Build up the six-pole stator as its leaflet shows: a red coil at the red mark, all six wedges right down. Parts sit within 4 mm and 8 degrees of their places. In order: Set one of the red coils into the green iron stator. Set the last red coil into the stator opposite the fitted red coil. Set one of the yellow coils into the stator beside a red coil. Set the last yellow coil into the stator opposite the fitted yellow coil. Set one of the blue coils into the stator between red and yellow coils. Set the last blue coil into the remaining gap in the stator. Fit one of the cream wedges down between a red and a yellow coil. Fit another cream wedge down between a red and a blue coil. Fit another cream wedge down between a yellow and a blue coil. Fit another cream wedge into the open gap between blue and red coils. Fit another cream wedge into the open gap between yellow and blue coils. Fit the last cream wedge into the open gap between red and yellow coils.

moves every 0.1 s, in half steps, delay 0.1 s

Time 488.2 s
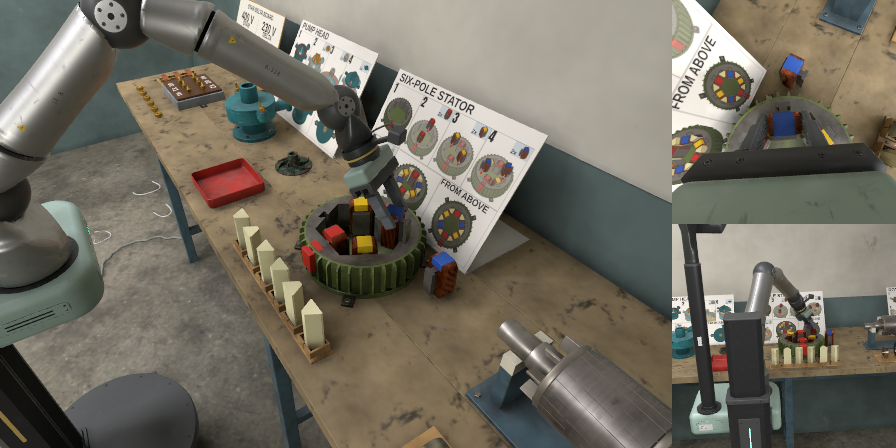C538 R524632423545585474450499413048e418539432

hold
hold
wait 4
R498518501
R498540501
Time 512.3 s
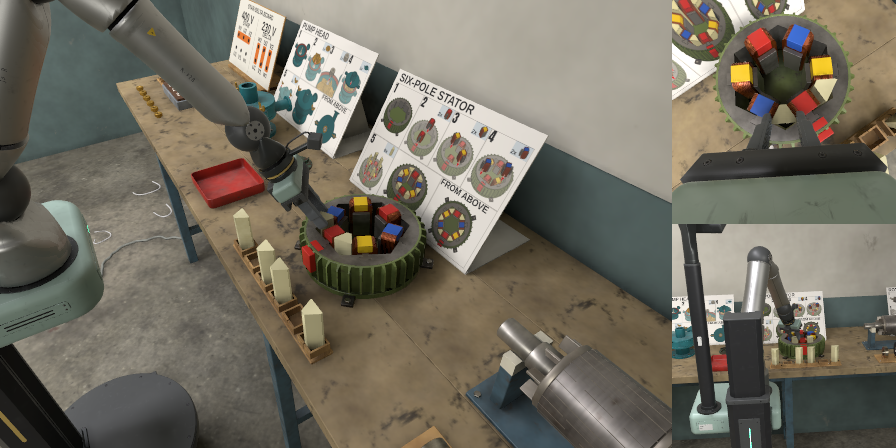C538 R489637432552586500501500400036e397520424

hold
R500500500
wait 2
R487474502501510502500
R469452505502522506500e452476504
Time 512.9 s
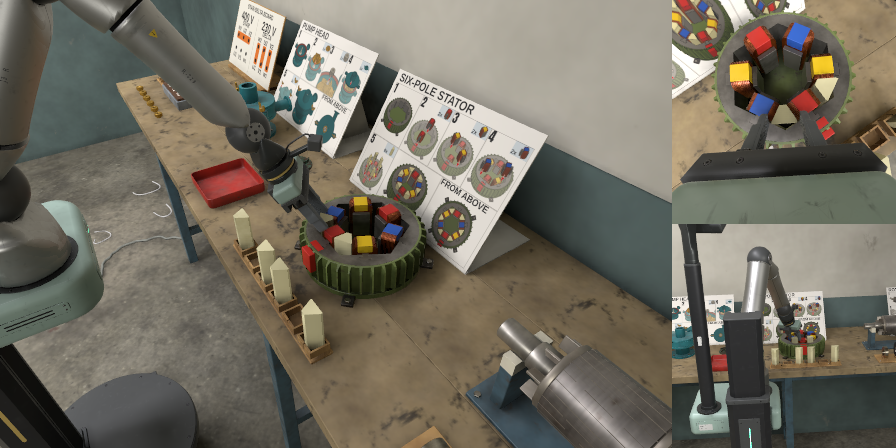C538 R489638432552585500501500400045e398521425

R442458508503538508500e442476521
R424480509501554509500e442480543
R417490514500560507500e447486547
R419494510499562506500
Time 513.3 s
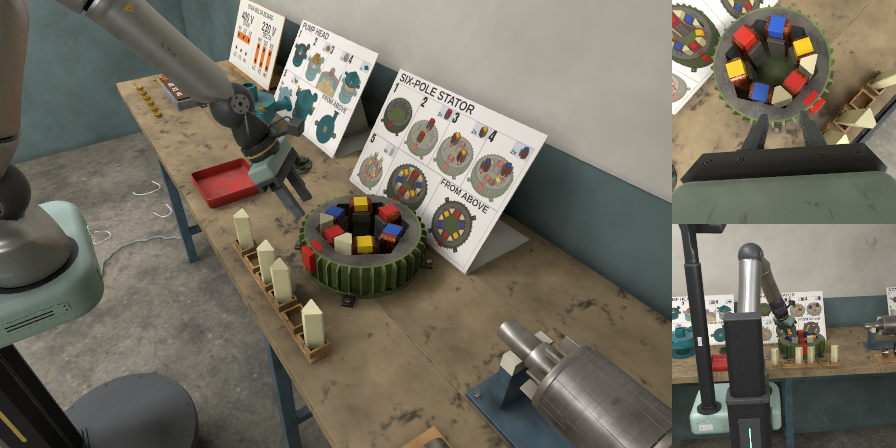C538 R480630433547588491479501402045e386516429

R421496509497562502500
R418494511494562499500
R416498512495560496500
R420506512494554495500
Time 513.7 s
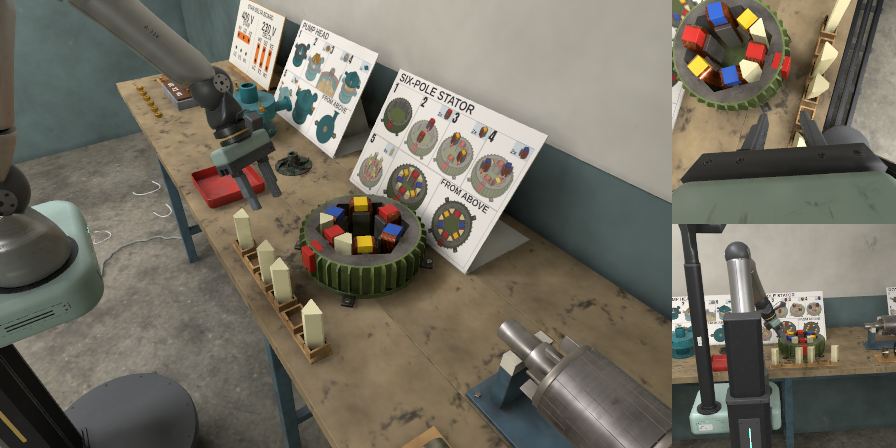C538 R459628436534588468432500426045e376514437

R444520507494538495500
R473532504496518498500
R493524500498506501500
hold
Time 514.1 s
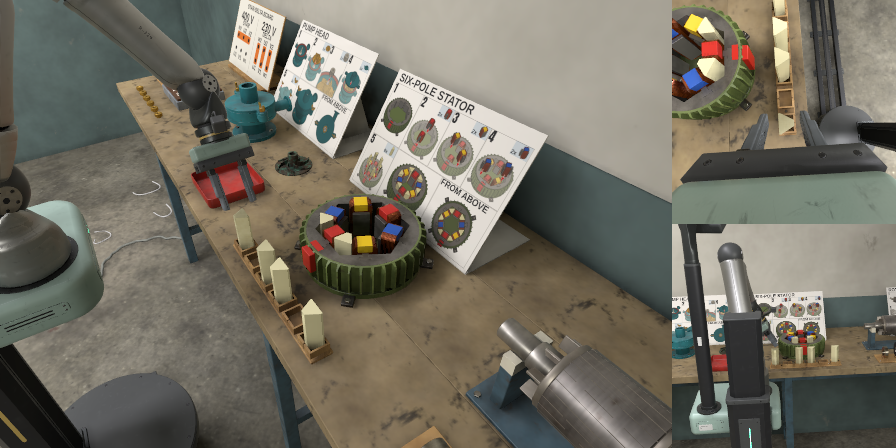C538 R447631438527586457414501448045e374515443

R500500500500500500500
R500500500
hold
R500504500
R497518502
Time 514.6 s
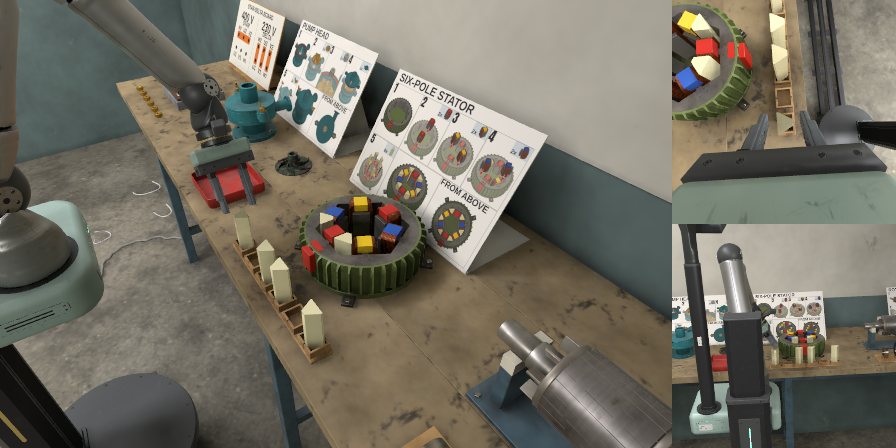C538 R447633438526586456414500450045e375516444

R496534505
R498532504
R500520500
R499510498
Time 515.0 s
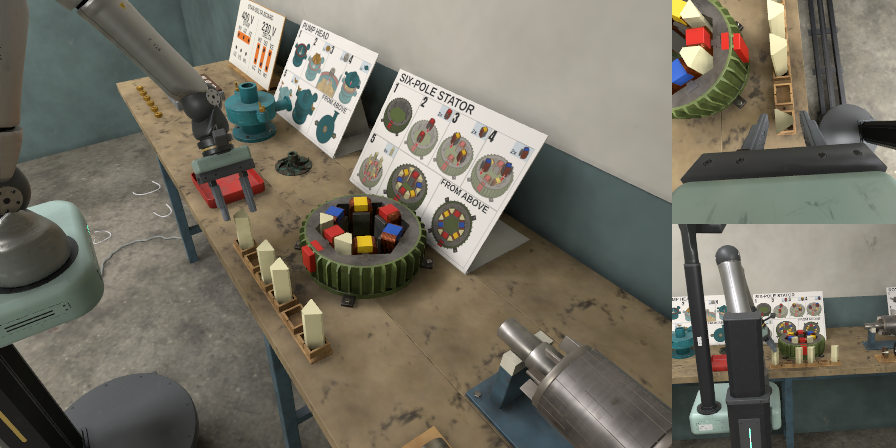C538 R446639439526586456414500450045e377518448

hold
R501502502
R501500502499500498460
R500500500499500498460
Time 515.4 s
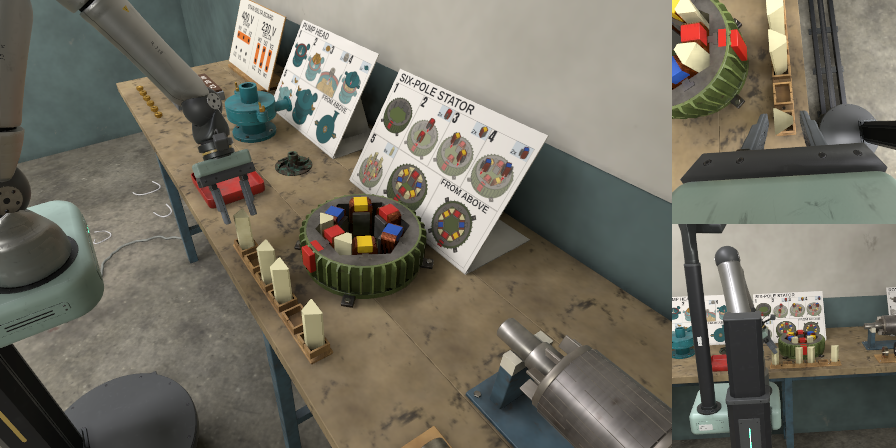C538 R446640438526586456414500449045e378519449

R499500498500500500460
R500500500501500502490
R500500500500500500490
R500500500500500500490
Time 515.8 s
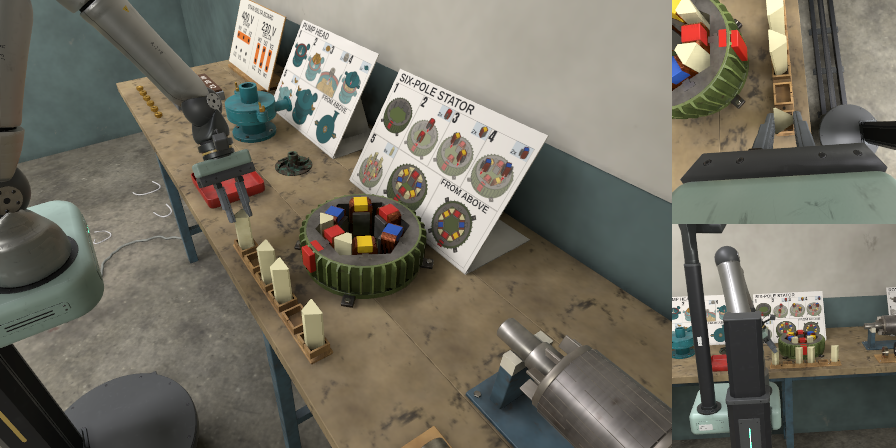C538 R446640438526586456414500449025e378519449

hold
hold
hold
hold
R500464500
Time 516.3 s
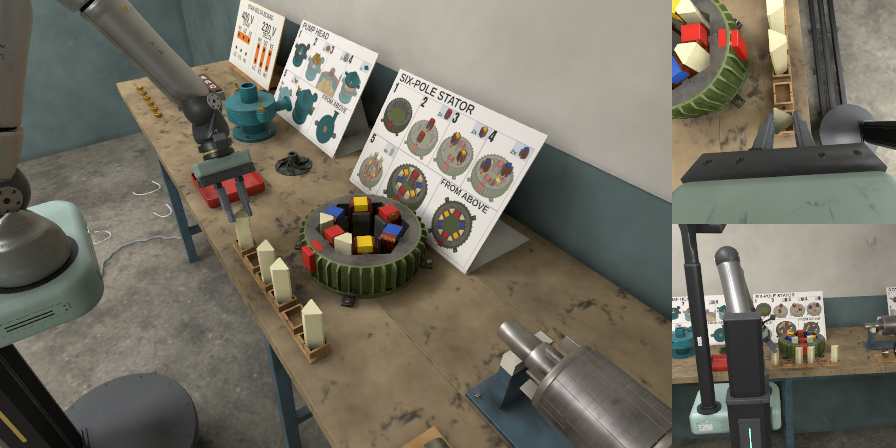C538 R446640438526586456414500449025e378519449

R506428501500494500500
R534426503500472500500
R567444509500450500500
R581458512500440500500
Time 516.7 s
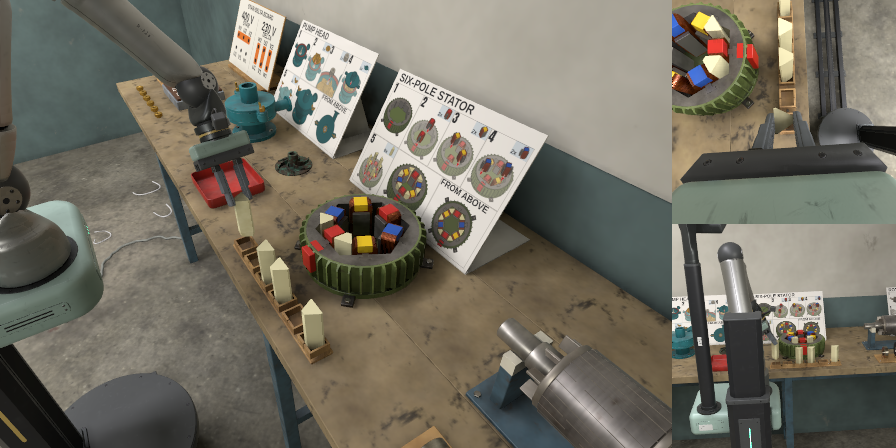C538 R449629439530586459419500441025e373514440

R580468513500434500500
R579476516499432498500
R575478513500434497500
R571480514502436499500
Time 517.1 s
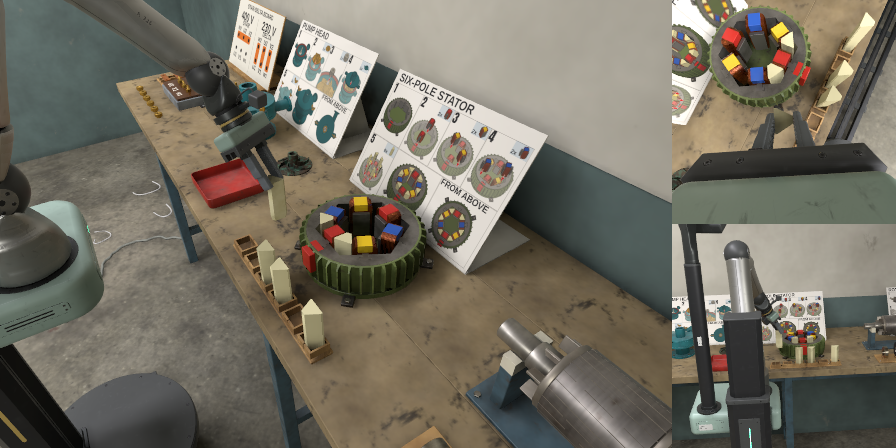C538 R465622441544586475451500413025e374513434

R566480515501440502500
R564482514500442500500
R560482512500444500500
R562484513500446500500
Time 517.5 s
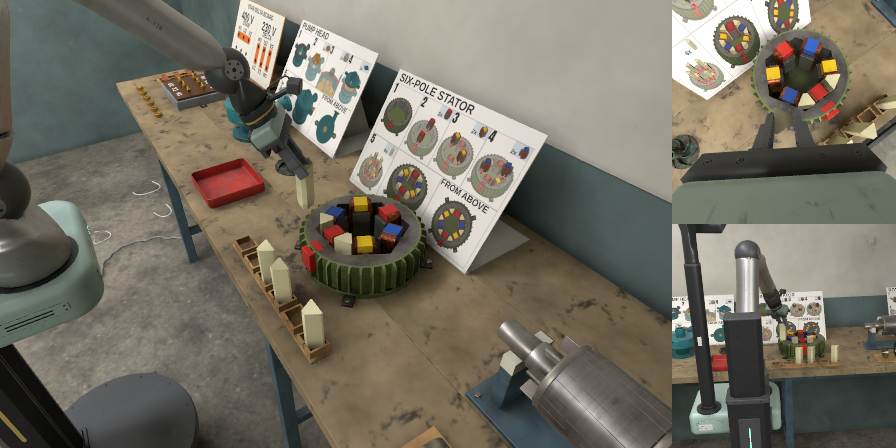C538 R480617445551586498496500400025e381513425

R569486515503444500500
R568490514503446500500
R547508508502462499500
R523526506502480499500
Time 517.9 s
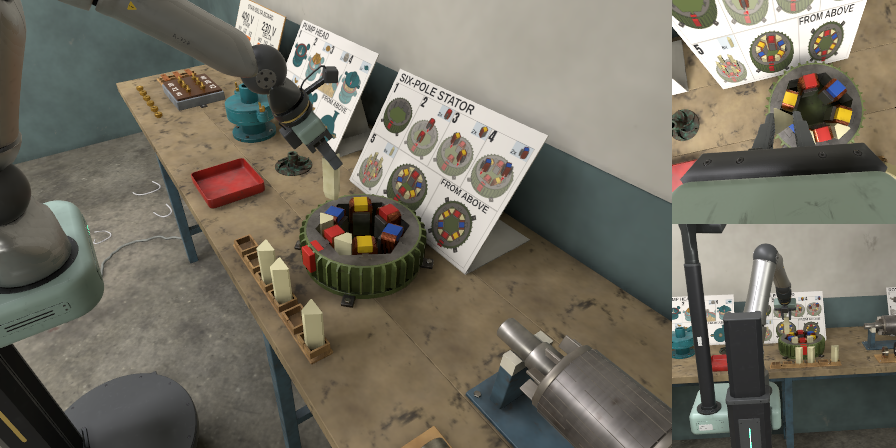C538 R497613448546586521542500409025e394518412

R508520504502492499500
hold
hold
R499510498
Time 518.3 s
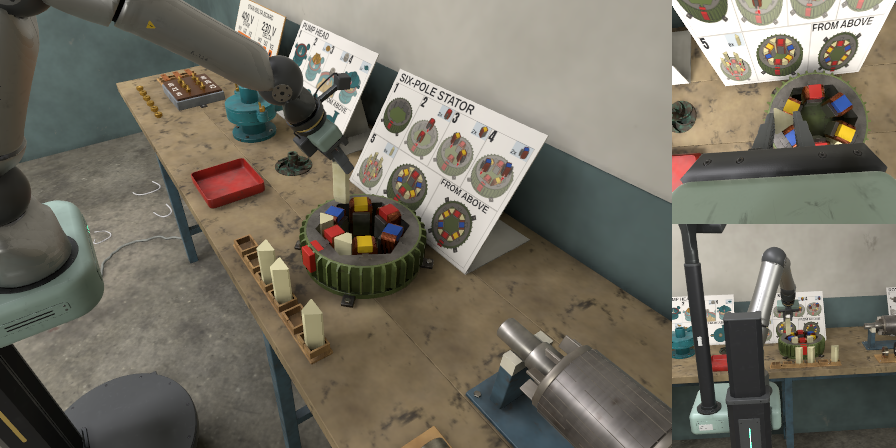C538 R500617448545586526551500414025e399521409

R498522497502500499500
R499532498
R500538500
R500550500
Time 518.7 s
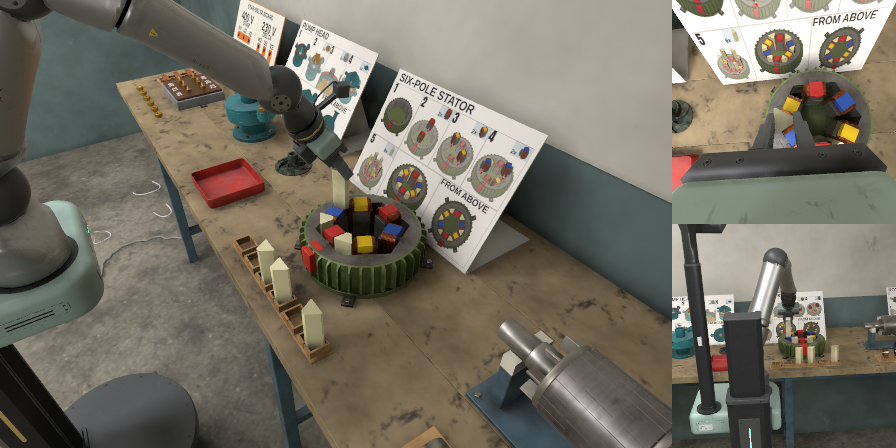C538 R500621448545585527550501414025e401522408

R500560500
R500558500
R500550500
R499534498
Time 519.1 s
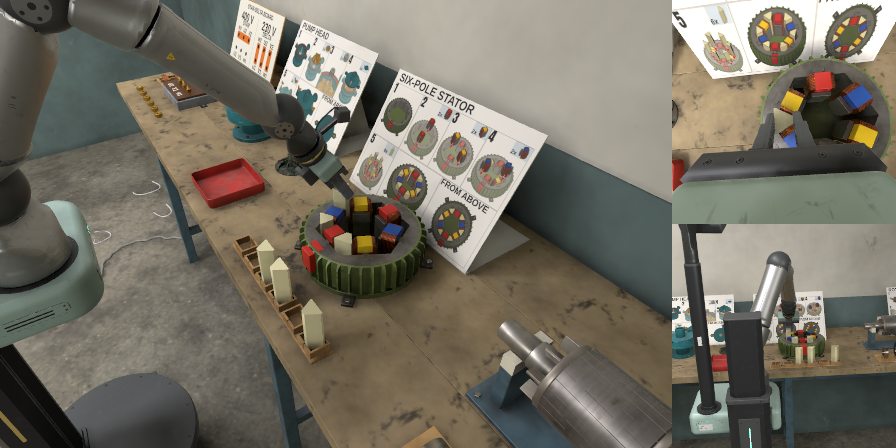C538 R500632448545585527551501414025e407527408

R500520500500500500510
R498508501
hold
hold
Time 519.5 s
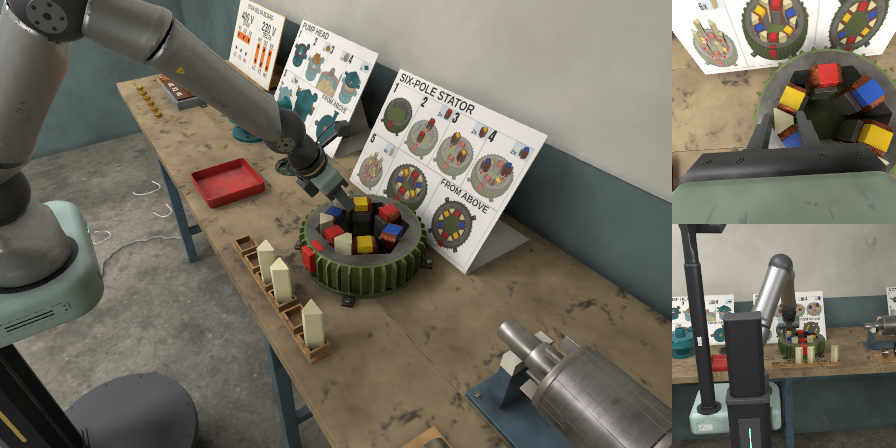C538 R500639448545585527551501414035e410529408

hold
hold
R499470496
R494442487
R476446463
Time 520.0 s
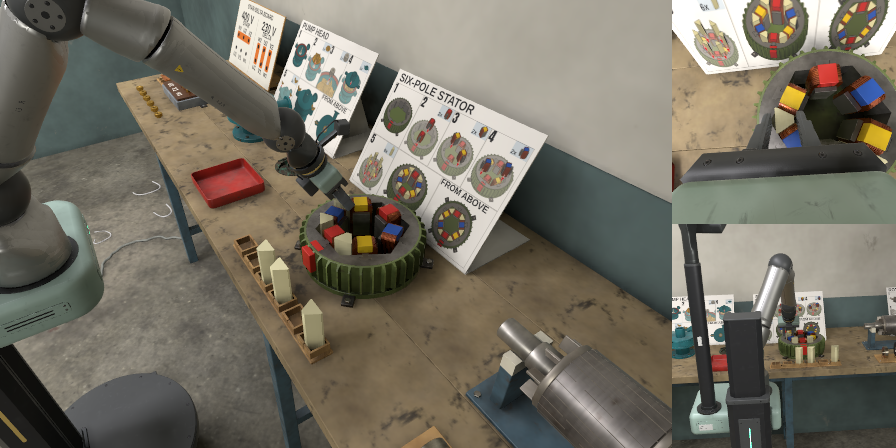C538 R500636448545585527551501414035e409528408

R464466438501500502521
R456482423
R454494420498500501500
R453500418
